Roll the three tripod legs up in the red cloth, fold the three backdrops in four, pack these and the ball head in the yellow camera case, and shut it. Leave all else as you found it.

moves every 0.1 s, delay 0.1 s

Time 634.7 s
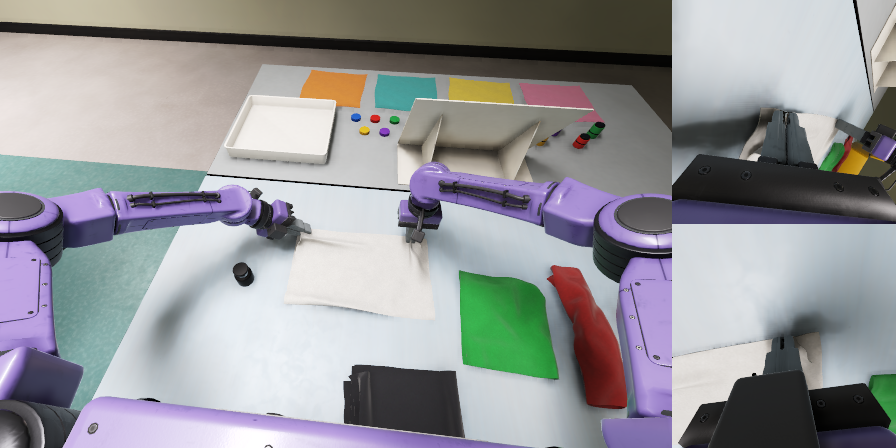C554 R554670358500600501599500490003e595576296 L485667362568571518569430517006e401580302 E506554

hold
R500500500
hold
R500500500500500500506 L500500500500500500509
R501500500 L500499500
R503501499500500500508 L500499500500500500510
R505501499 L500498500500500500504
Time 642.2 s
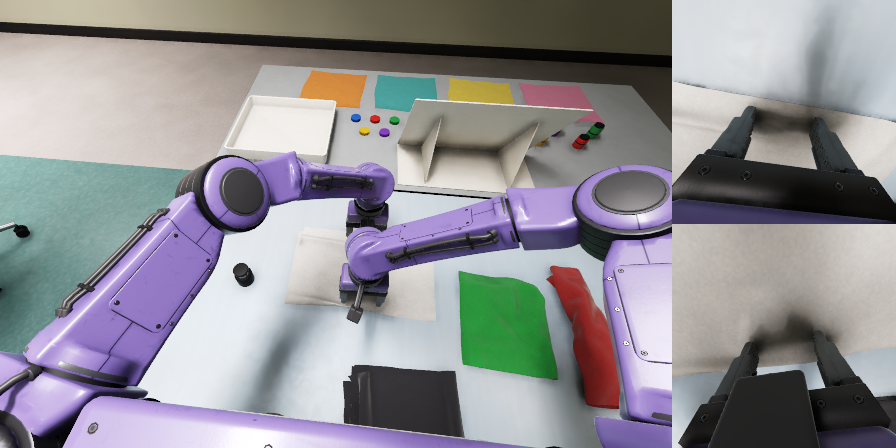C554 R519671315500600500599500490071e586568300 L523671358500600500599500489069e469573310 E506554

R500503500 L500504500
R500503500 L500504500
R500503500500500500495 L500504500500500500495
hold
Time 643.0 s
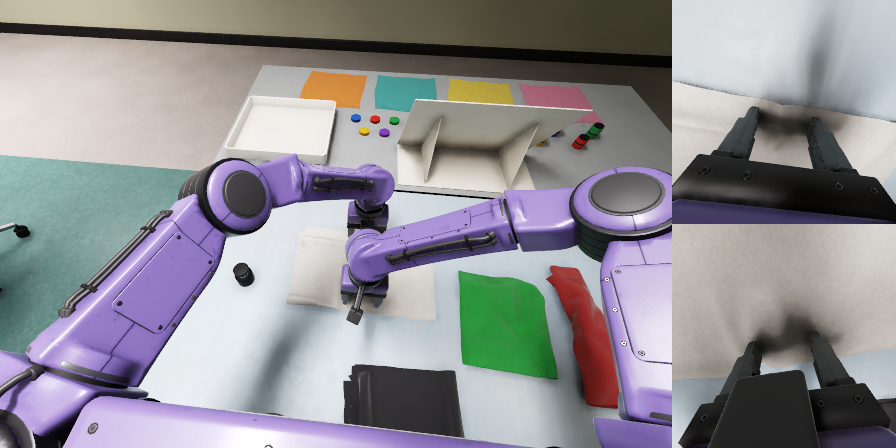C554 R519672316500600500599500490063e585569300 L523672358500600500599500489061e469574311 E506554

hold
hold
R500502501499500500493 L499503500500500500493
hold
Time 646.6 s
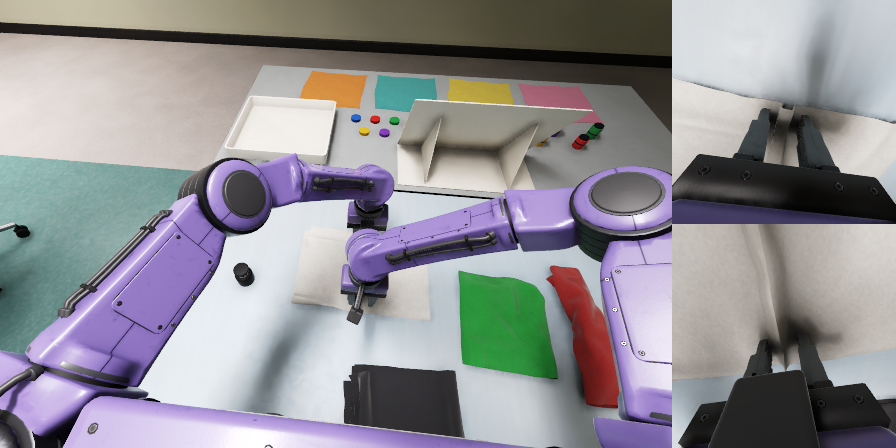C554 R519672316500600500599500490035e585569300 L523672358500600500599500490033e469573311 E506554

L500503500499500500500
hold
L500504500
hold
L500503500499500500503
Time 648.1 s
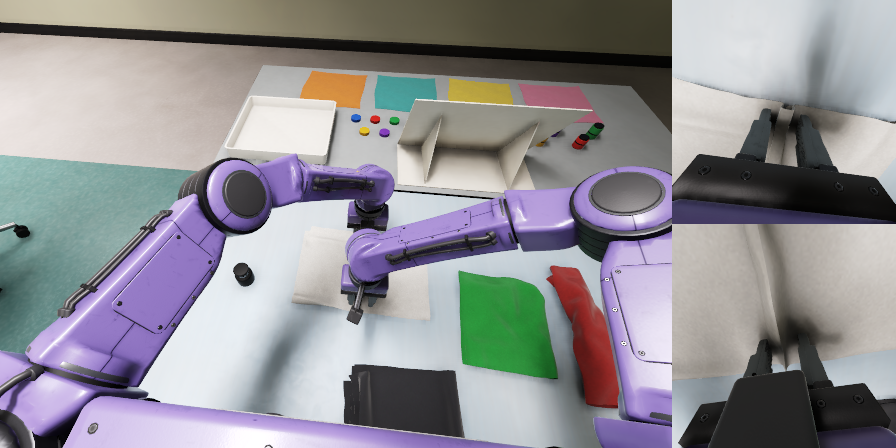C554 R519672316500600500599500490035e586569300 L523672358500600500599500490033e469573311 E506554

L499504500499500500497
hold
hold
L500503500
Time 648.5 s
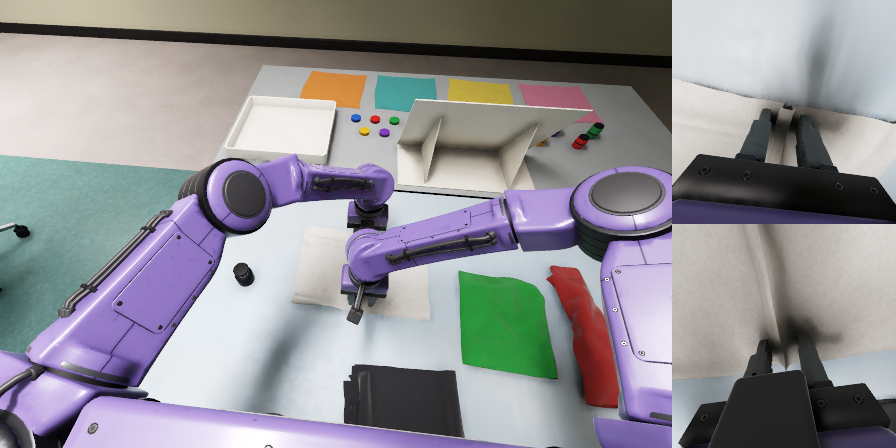C554 R519672316500600500599500490035e585569300 L523672358500600500599500490033e469574311 E506554

hold
R501503501500500499493 L500504500500500500495
hold
L500503500
hold
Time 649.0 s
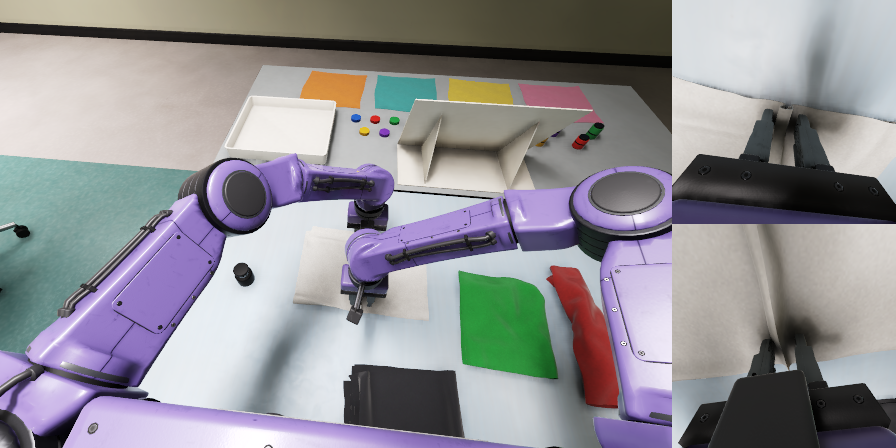C554 R519672316500600500599500490028e585568300 L523672358500600500599500490029e469573311 E506554

R500503500499500500493 L500503500499500500493
hold
R500502500500500500497 L500504500499500500497
R501503500500500500500
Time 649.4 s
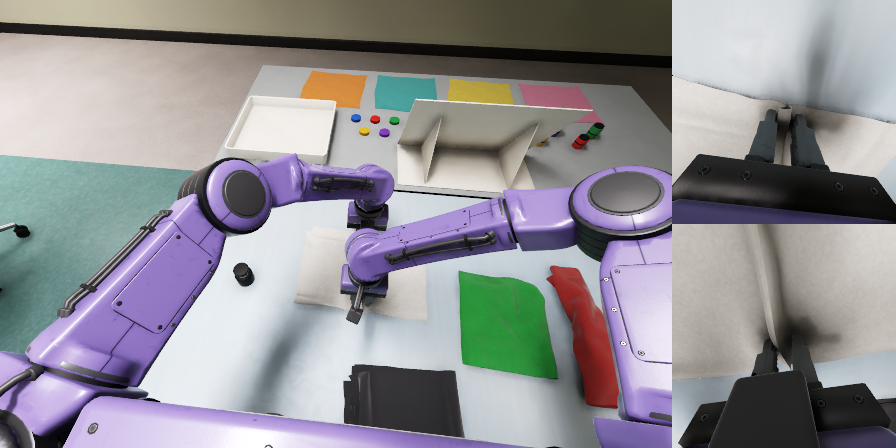C554 R519672316500600500599500490022e585568300 L523672358500600500599500490022e469573311 E506554

R501503500500500500495 L500503500500500500495
hold
hold
L499504500
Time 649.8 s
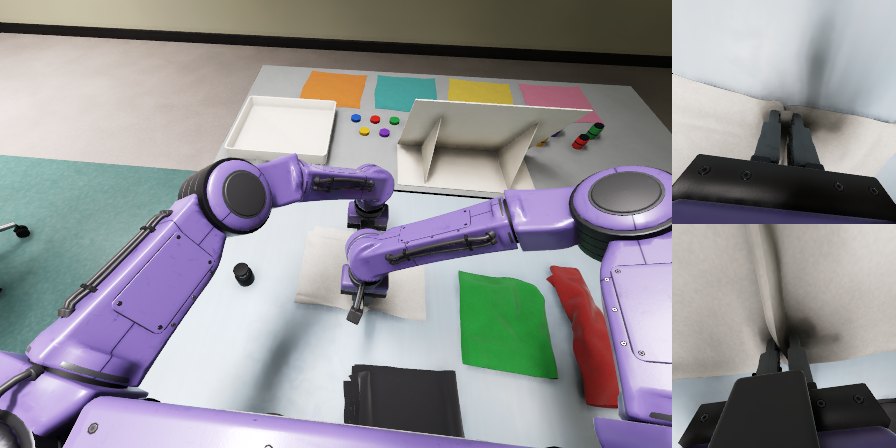C554 R519672316500600500599500489014e585568300 L523672358500600500599500490015e469573311 E506554

R500502501500500500494 L499504500499500500494
L499503500
R500503500
hold
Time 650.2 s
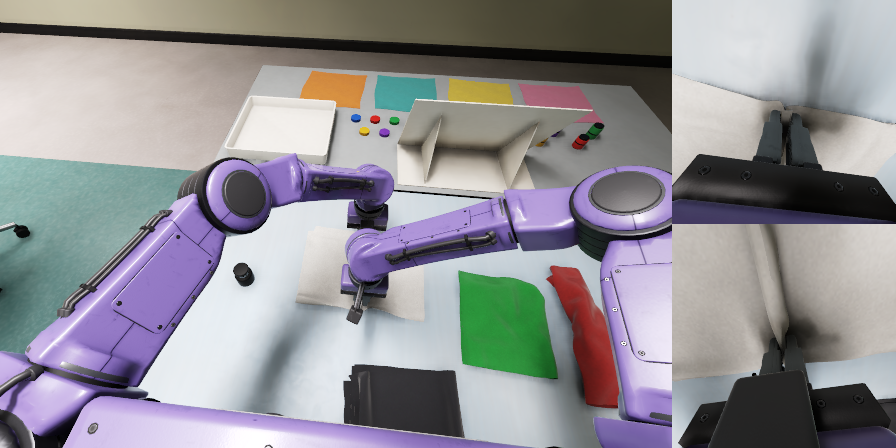C554 R519672316500600500599500489008e585568300 L523672358500600500599500490012e469573311 E506554

L500504500500500500494
hold
L500503500500500501495
L500503500499500501495
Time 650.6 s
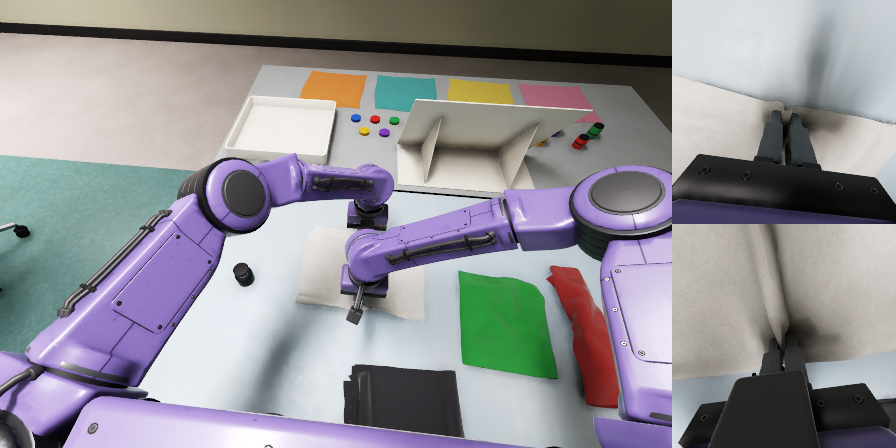C554 R519672316500600501599500489008e585568300 L523672358501600500599499490011e469573311 E506554

L500503500499500500495
L500504500
hold
hold
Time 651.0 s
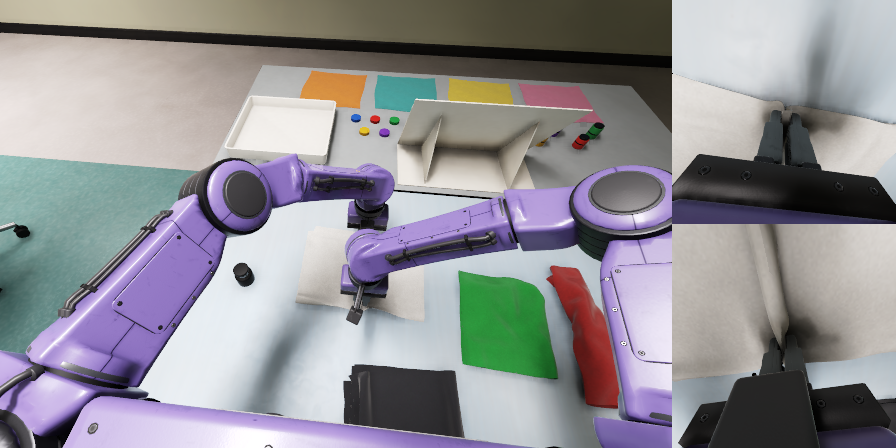C554 R519672316500600501599500489008e585568300 L523672358500600500599500490011e469574311 E506554

L499503500
hold
hold
L500504500
hold
hold
L500503500
hold
hold
L499504500
hold
hold
L500503500
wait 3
L500504500
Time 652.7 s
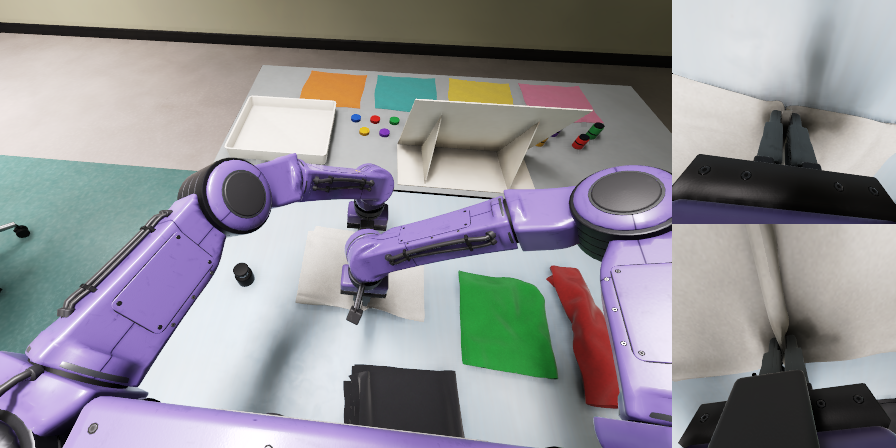C554 R519672316500600501599500489008e585568300 L523672358501600500599499490011e469574311 E506554

hold
hold
L499503500
hold
hold
L500504500
hold
hold
L500503500
hold
hold
L499504500
hold
hold
L500503500
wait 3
L500504500
hold
hold
L499503500
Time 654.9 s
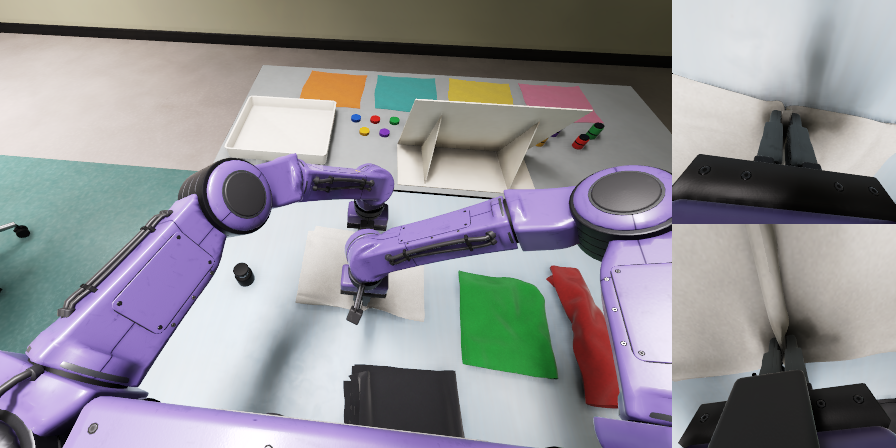C554 R519672316500600501599500489008e585568300 L523672358501600500599499490011e469574311 E506554

hold
hold
L500504500
hold
hold
L500503500
hold
hold
L499504500
hold
hold
L500503500
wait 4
R500502500 L499502500
R500501500499500500500 L499501500
R500498500 L499498500500500501500
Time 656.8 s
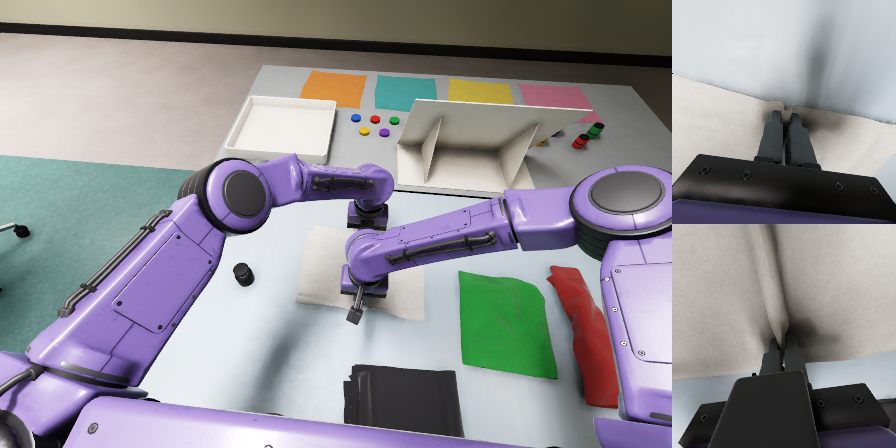C554 R519672316500600501599500489008e585568300 L523672358501600500599499490011e469573311 E506554

R500495500 L500495500
R501491500499500500495 L500491500
R501487500499499500500 L500487500
R501482500 L500482500500499500500
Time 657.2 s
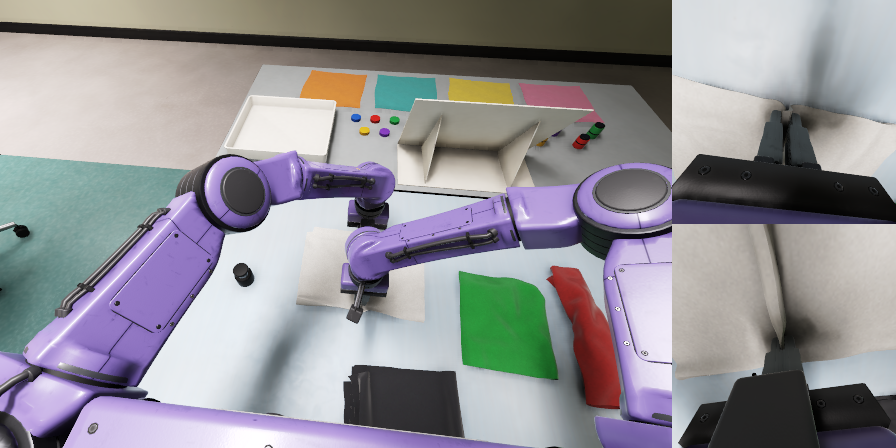C554 R519670315500600500599500489003e585567299 L523670358500600500599500490011e469572310 E506554

R501479500500497500500e507489496 L499478500500498500500
R502472501500496500500e508486495 L499472501499497500500
R504467501500495500500e512483493 L499467501499496500500
R506462501500494500500e514479491 L498462502500495500500
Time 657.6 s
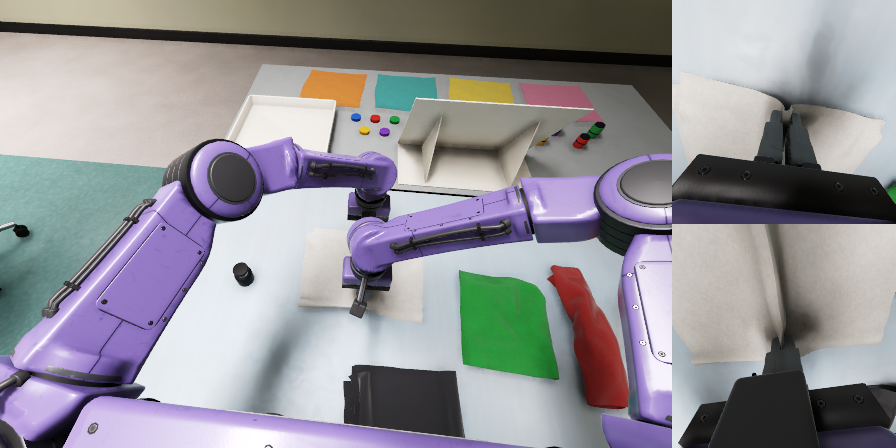C554 R519664315500600499600500492003e588563298 L523664358500600500600500492011e468566310 E506554

R508461501500494499500e514479490 L498461501500494501500
R508464501499493499500 L497464501500492501500
R509468502499491499500 L498468500499491500500
R511473503499488500500 L497473500499488500500
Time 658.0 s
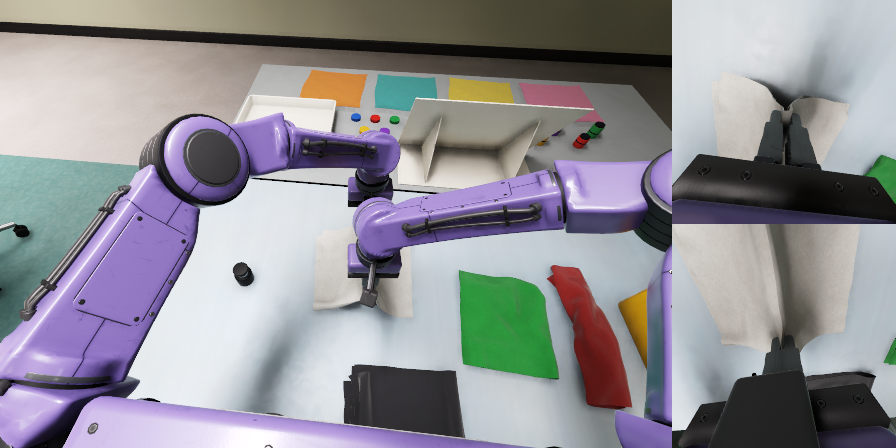C554 R522650316500600499600500500003e592556295 L522650358499600500600501499011e466558310 E506554

R514476504500485500500 L497475501500486500500
R517477505500483500500 L496477501500484500500
R519478505500483500500e521497488 L496478500500483500500
R521479507500483500500e523499487 L496479500500482500500
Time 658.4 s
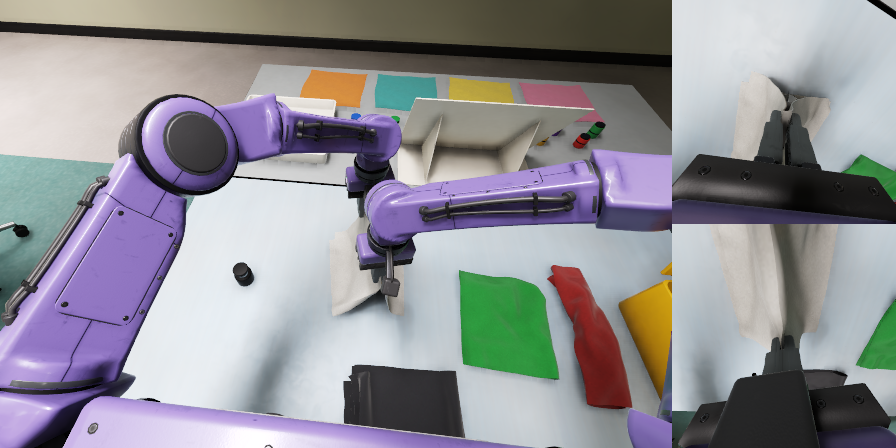C554 R526641317500600499599500516003e597552292 L521642359500600500599500515011e464552308 E506554

R522481507500483500500e522501487 L496480500500482501500
R523482509500482500500e521501487 L496482500500483501500
R524484509500482500500e519501487 L496484500500483500500
R525486510500483500500e518501487 L496485500500483500500
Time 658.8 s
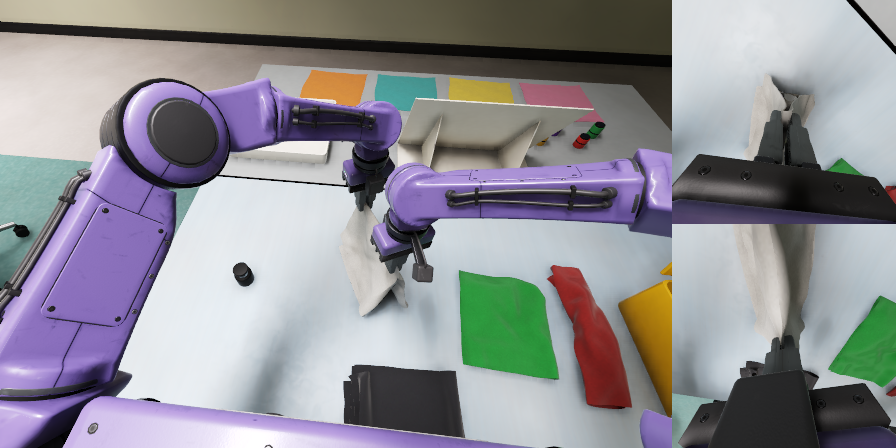C554 R532636319500600499595501533003e605552287 L520636359499600500595501532011e464547307 E506554

R524487510500483500500e517504488 L497487500500483500500
R523489510500483499500 L498489500500483500500
R521491511500483499500 L499492499500483500500
R520494511500483499500 L499494499500483500500
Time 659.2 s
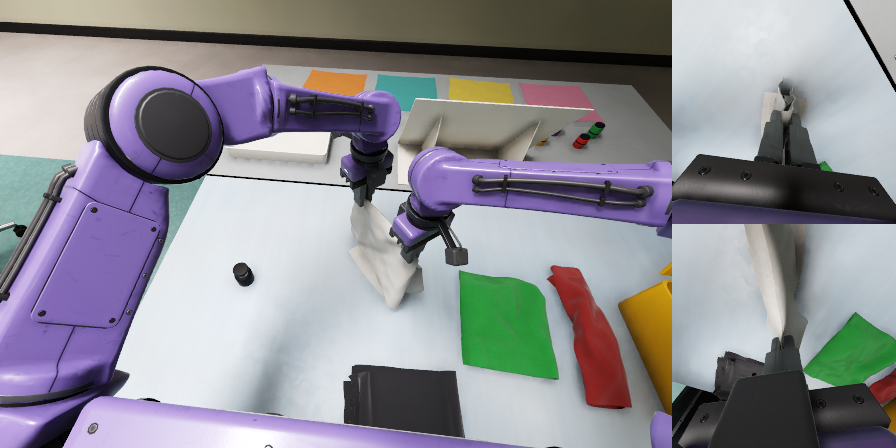C554 R541631323500600499585501553003e611553283 L519631359500600500585500552010e464543305 E506554

R519495512499483500500 L499495499500483500500
R519496513499482500500 L500495498499483500500
R519497514500482500500 L501496497500483500500
R519497514500482500500e508509495 L502496496500483500500
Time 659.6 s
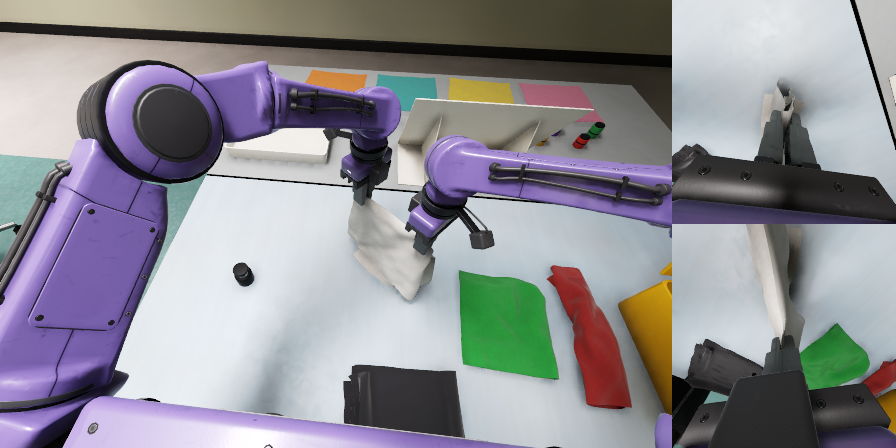C554 R547629327500600499573501568003e614555281 L519630358500600500574501568010e465541304 E506554

R518497515500483500500e508511496 L502497495500483500500
R518497516500483500500e506509497 L502497495500483500500
R517497517500483500500e504506498 L502497495500483500500
R517498518501483500500e503507499 L503498495500482500500
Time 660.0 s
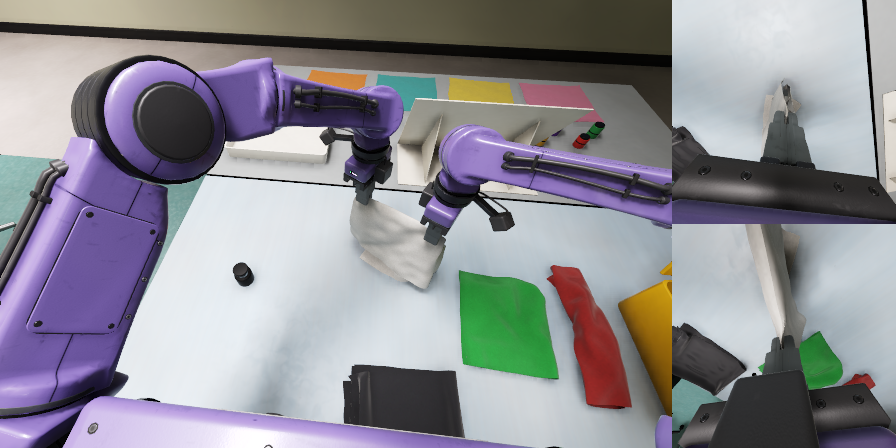C554 R553629332500600499558501581003e616558280 L519628357500600500559500581003e466539302 E506554

R516498518500483500500 L503498495500482500500
R516499518500483500500 L504499495500482501500
R516499519500482500500 L503499495500483501500
R515500519500482500500 L504500496500483500500
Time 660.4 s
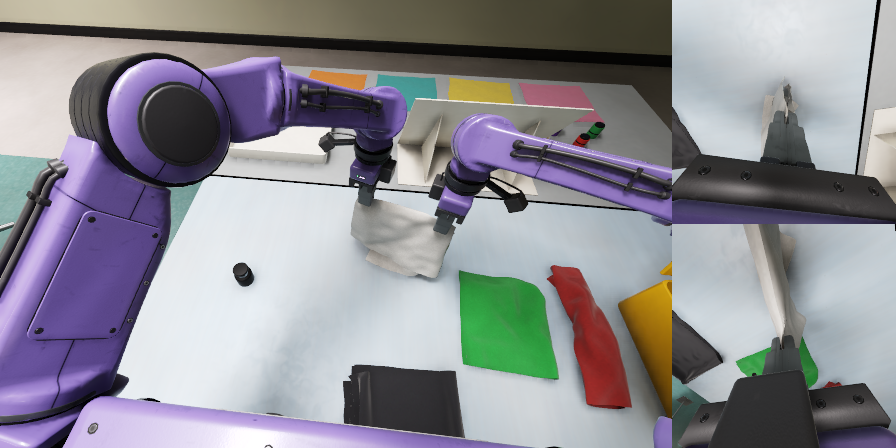C554 R559628338500600499542501591003e617560280 L521628355499600500542500591003e468538300 E506554

R514500520501483500500 L504500496500483500500
R512500519501484500500 L505500497500484500500e502501499
R511501519501485500500 L505500497500485500500e500503502
R509501517500487500500 L505501498500487500500e499503502
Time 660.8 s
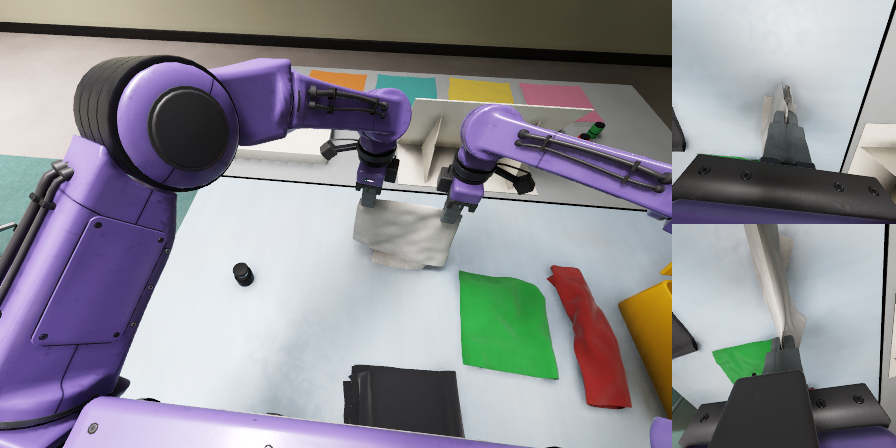C554 R563628344500600499526501597003e616562281 L522628354499600500526500597003e470537299 E506554

R507501514500489500500 L504501498500489500500
R505501510500492500500 L503501499500492500500
R503501506
R502500504500497500500 L502500499500498500500
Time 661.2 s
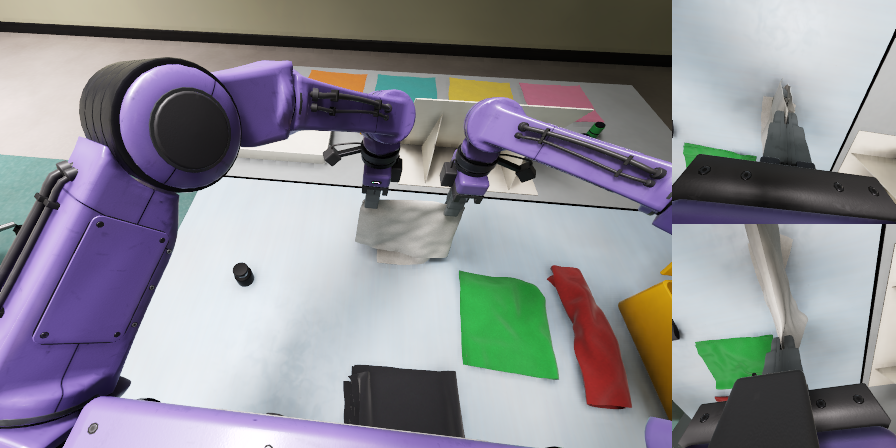C554 R566629349500600499512501599003e615563282 L523628353499600500512500599003e470538299 E506554

L501500499500499500500
hold
hold
hold
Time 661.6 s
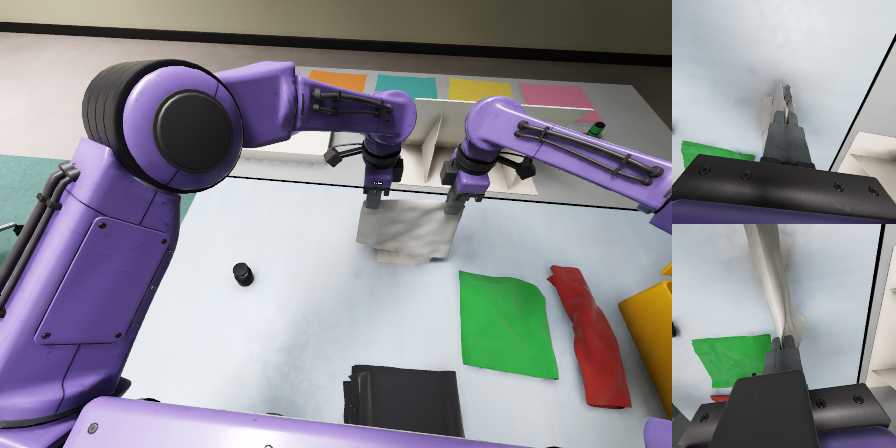C554 R566629349500600499510501599003e615564283 L524628353499600500511500599003e471538299 E506554

hold
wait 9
R499497499 L500499500500500499500
R499494499 L500497500500500498500
R500488499500500499500 L500494500500500496500
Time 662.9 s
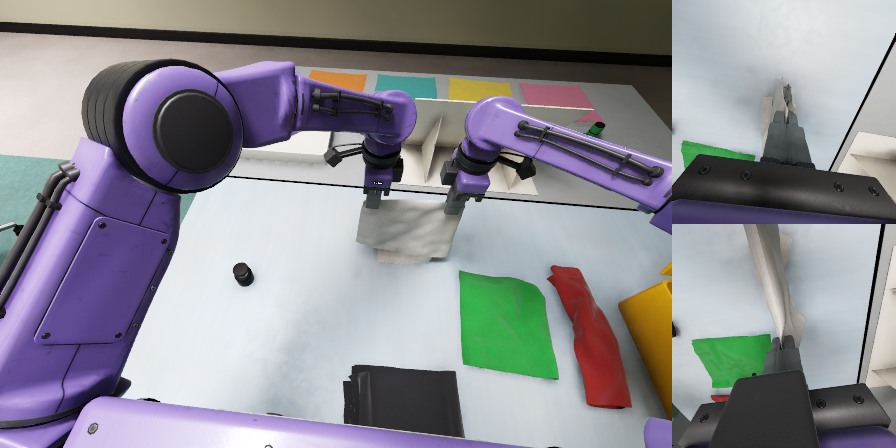C554 R566628349500600499510501599003e615564283 L524628353500600500511500599003e471538299 E506554

R500482499500500498500 L501491500499500493500
R500477499500500497500e498492500 L501489500499500491500
R499474498500500497500 L502487500499500489500
R499473498500500496500 L502488499499500489500
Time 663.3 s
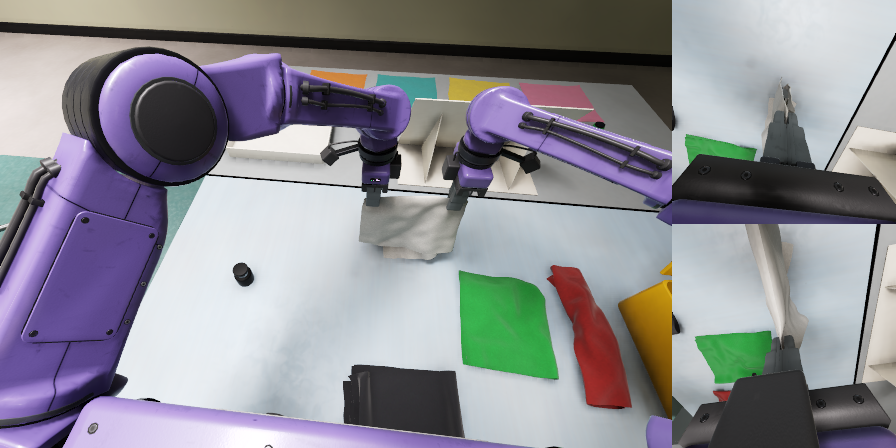C554 R566624349502600499510501599003e614561282 L524626353506600499511500599003e467536300 E506554

R499473499 L503489499499499489500
R500474499500500496500 L502492499499499489500
R500476500500500497500 L503493500499499488500
R500478500500500496500 L503496499498500488500
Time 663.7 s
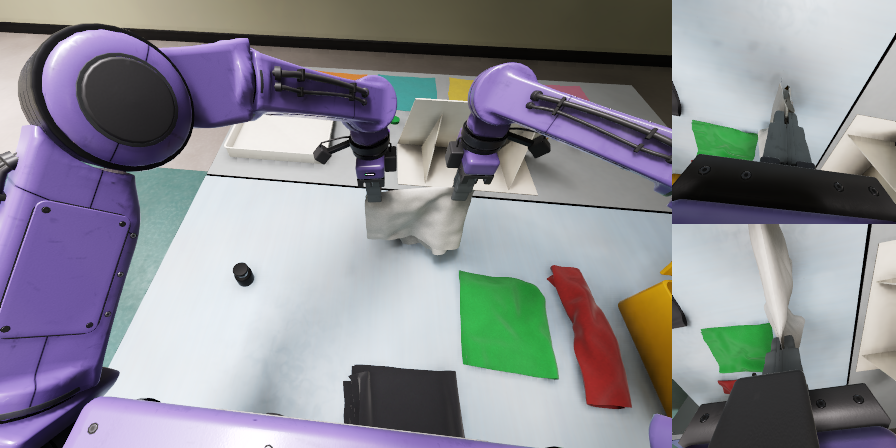C554 R566615349505600499510500599003e613557282 L525623353518598498510500599003e461534300 E506554

R500478500500500496500 L504497499498500487500
R500479499500500496500 L505499499498500487500
R500480500500500496500 L507500500499500486500
R500481500499500496500e493491502 L508501499499500486500
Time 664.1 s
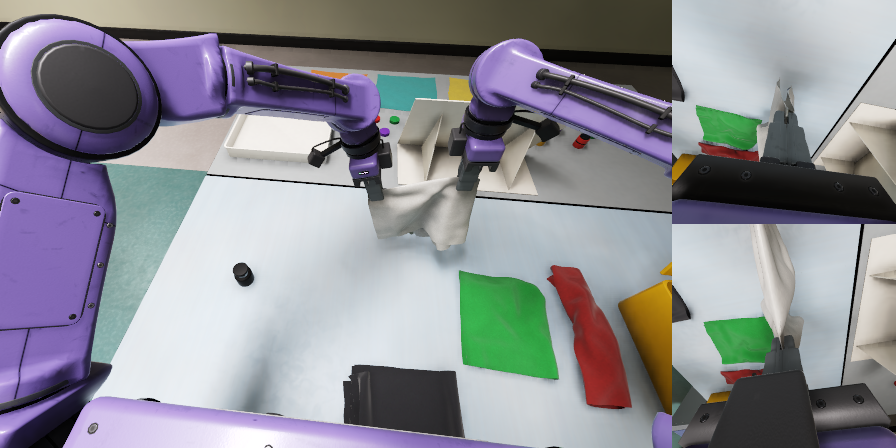C554 R566608349510600499511500599003e611552282 L526621353532595497510500599003e454534302 E506554

R500481500499500496500 L509500499499500486500
R500482500499500496500 L509501499499500486500
R500484500500499496500 L510501499499500486500
R500486500500500496500 L510501499498500486500
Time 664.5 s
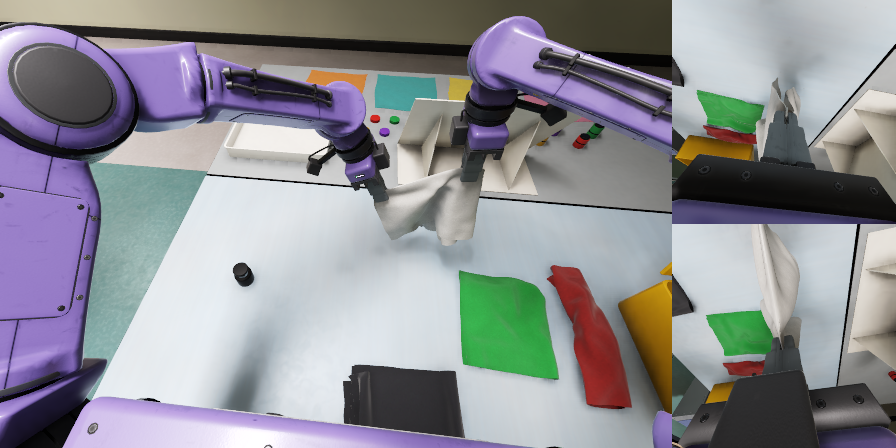C554 R566602349514599499511500599003e609549283 L529622353546589495510500599003e447537305 E506554

R500488500500500495500 L510502499498500486500
R500489500 L511503499498500486500
R500491500499500496500 L512504499499500486500
R500491500499500496500 L513506499499500487500
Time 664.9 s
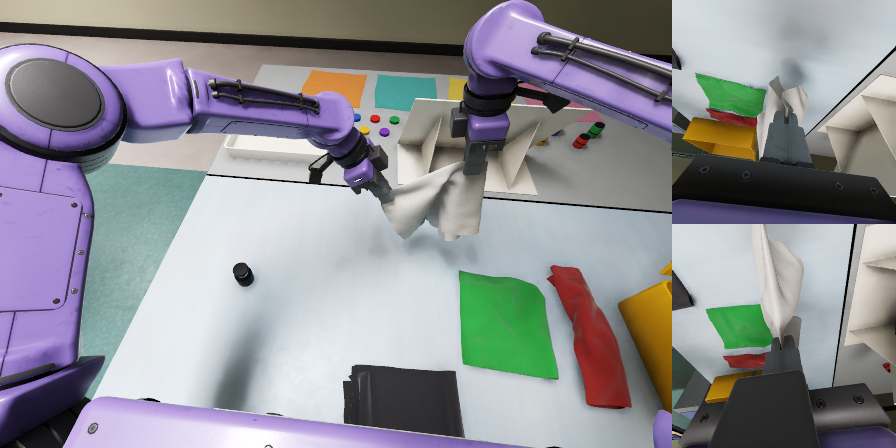C554 R566598349519598498511500599003e607546283 L533622352559580494510500599003e441542308 E506554

R500492499499500495500 L514507498499500487500
R500493499500500496500 L513507498498500487500
R500495500500500497500 L512507498499500488500
R500496500500500498500 L509505499499500491500
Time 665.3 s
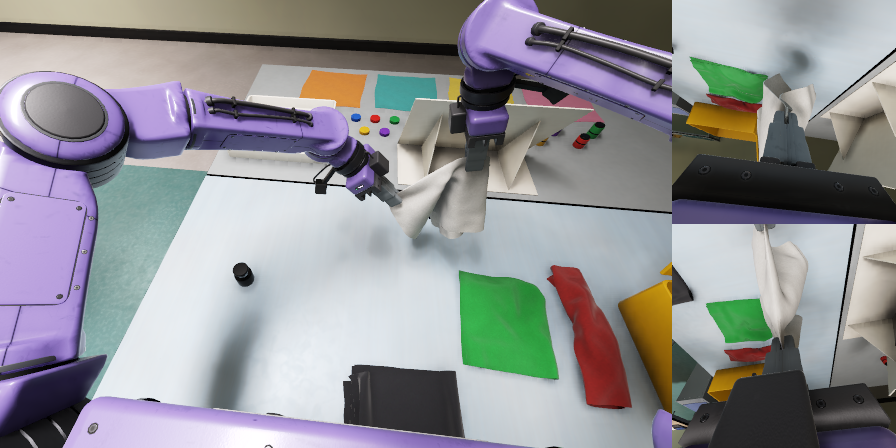C554 R566595349523597497511500599003e604544284 L537624352570571493510500599003e437549311 E506554

R500498500500500498500 L507504499499500494500
hold
hold
L500501500
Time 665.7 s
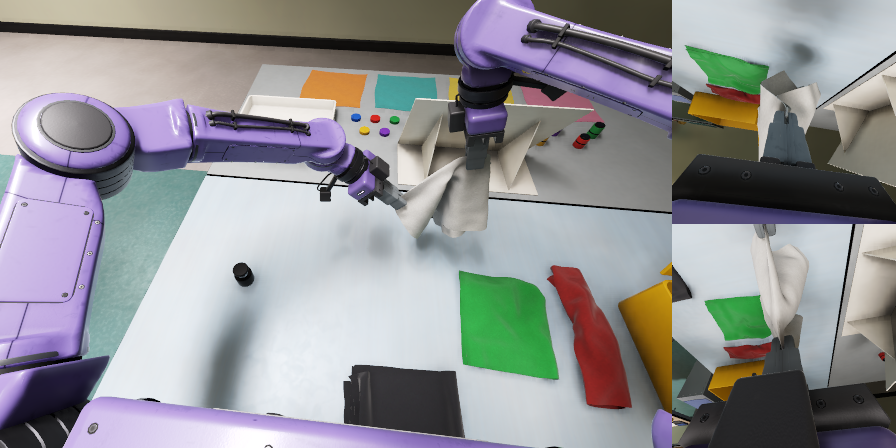C554 R566595349526597497511500599003e603543284 L540625352576565492510500599003e435555312 E506554

L500501500
hold
hold
hold
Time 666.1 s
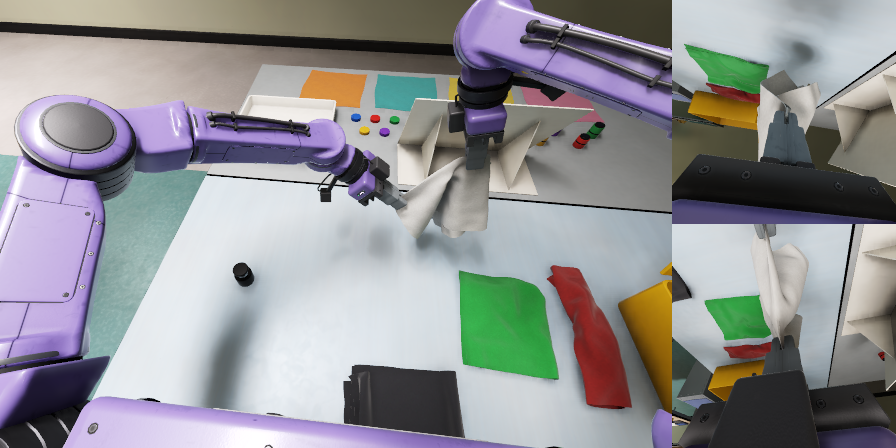C554 R566595349526597498511500599003e603543284 L540626352576564492510501599003e435555312 E506554

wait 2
R500498500 L498497499
R499498499500499501500 L497494499501500502500
R499496498500499502500 L493487499501500504500
R498495497500499503500 L490481498501500506500
R498493496500500504500 L487474496501500508500
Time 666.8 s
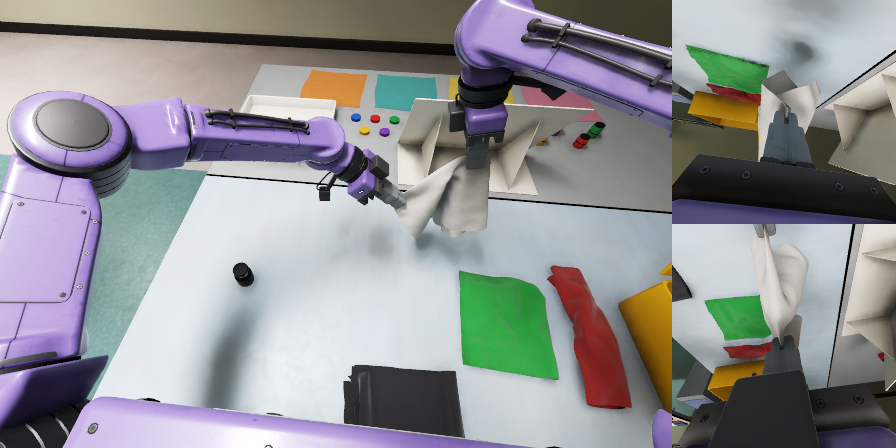C554 R566594348525597498510500599003e604543283 L539624351575565492510500599003e435553311 E506554

R498492495500500505500 L485469495501500509500
R498491494500500505500 L485466495501500510500
R498490494501500505500 L485466495501500511500
R497490494501500505500e508502495 L485465495501500511500
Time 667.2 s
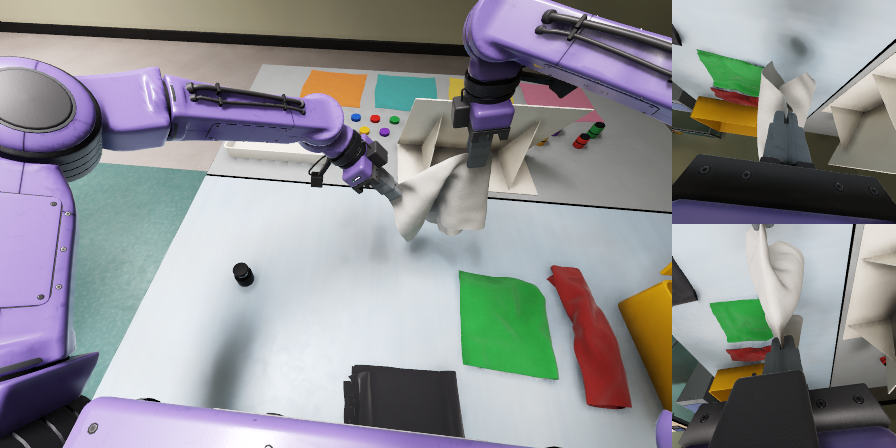C554 R565592347521598498510500599003e605542282 L535616350570571493510500599003e435543307 E506554

R496491494500500506500e508502495 L485466495501500511500
R496491493500500506500 L486465494501500510500
R497491493500500505500 L487465494501500511500
R496490493500499505500 L488465493501500511500
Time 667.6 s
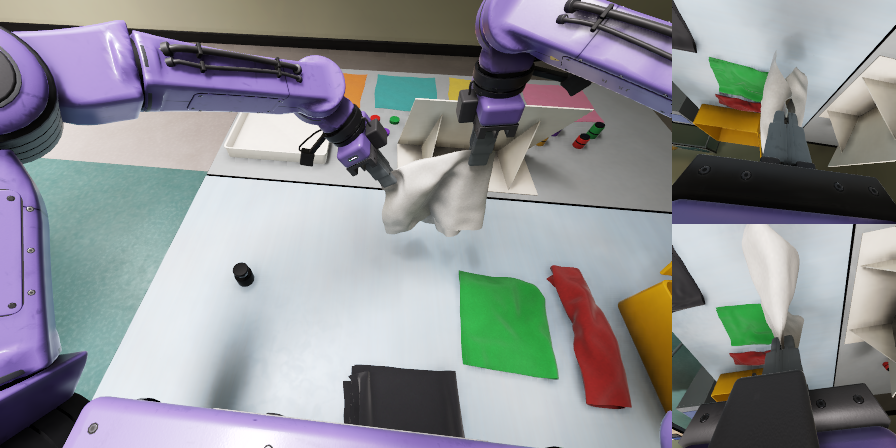C554 R564589345514599498510500599003e608542280 L530604349560580494510500600003e436532301 E506554

R496490493500499505500 L489465493501500510500
R495489493501500507500 L489465492501500509500
R494489492501500509500 L490464492501500507500
R492489491501500510500 L491464491500500506500
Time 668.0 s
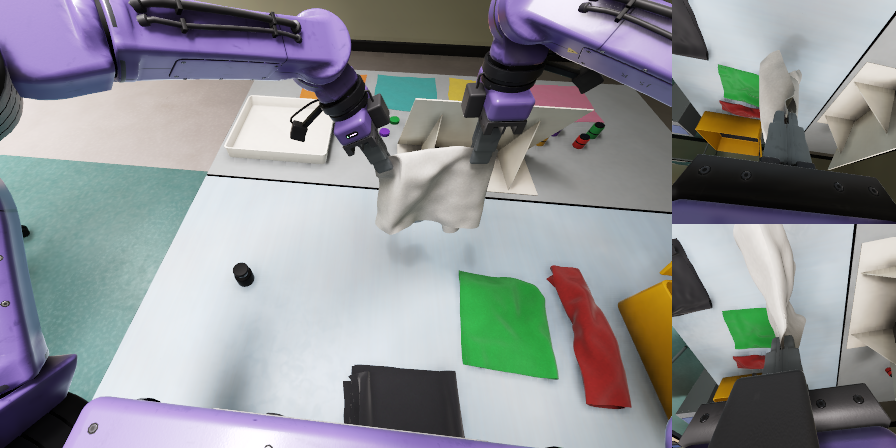C554 R563586343509600499510500600003e609542278 L526593347551586496510499600003e437524295 E506554

R492489490501500510500 L492464491500500505500
R490489490501500510500 L493464490500500505500
R489489490501500511500 L493464490500500505500
R488489490500500511500 L493464489501501506500
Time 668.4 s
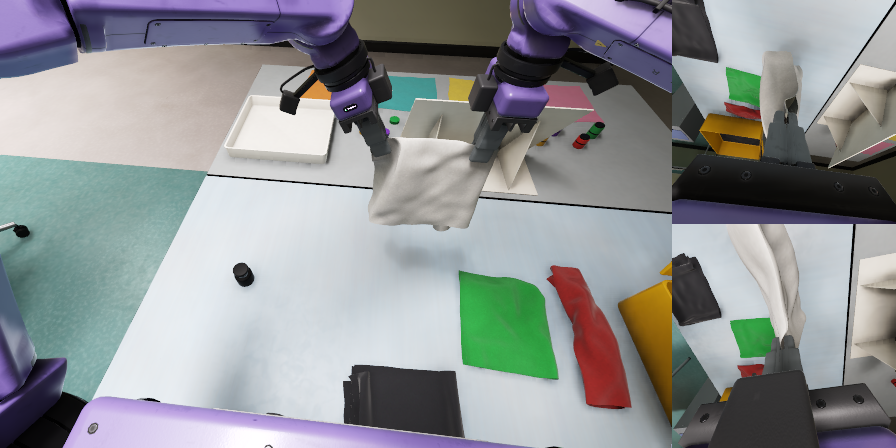C554 R561583340499600500510500599003e613542275 L523582344546589496510500600003e437519289 E506554

R488489490501500511500 L493464489500501506500
R487488490501500510500 L493464489500500505500
R487488490501500510500e508506494 L493463490500500505500
R486487491501500510500 L493463490501500505500
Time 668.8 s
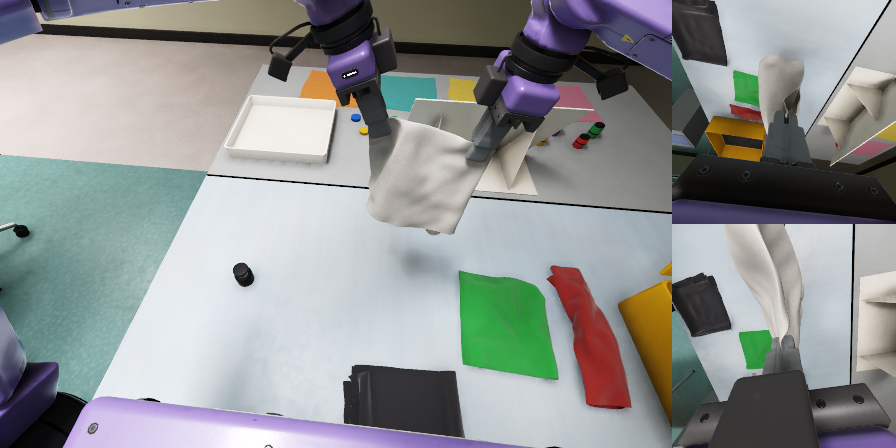C554 R556579337485599501510500599003e616543273 L521569340539592496510500599003e438515284 E506554

R486487492500500511500 L493463490501500505500
R485485492501500512500 L494463491501500502500
R484484493501499514500 L495464491502500499500
R483483493502499515500 L495463492502500497500
